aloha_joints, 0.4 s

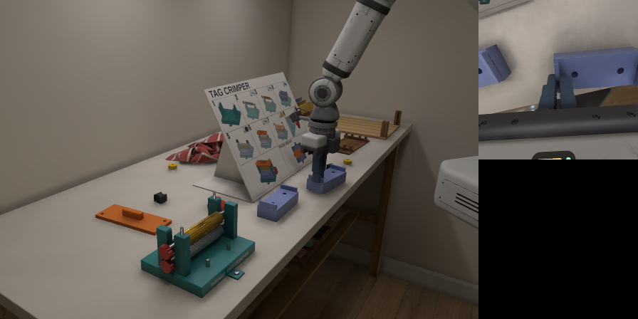R joints -46 41 115 0 24 19, 392 339 48, 0 0 -100, 45 -89 0, 5. Torso joints 547. Base. Camera -431 866 437, 88 -33 -34, -34 -94 2
[-0.797, 0.714, 2.012, -0.003, 0.417, 0.334, 0.04, 0.547, 0.000, 0.000, 0.000]

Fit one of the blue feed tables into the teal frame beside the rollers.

[-0.953, 0.622, 2.046, -0.001, 0.473, 0.458, 0.00, 0.547, 0.000, 0.000, 0.000]
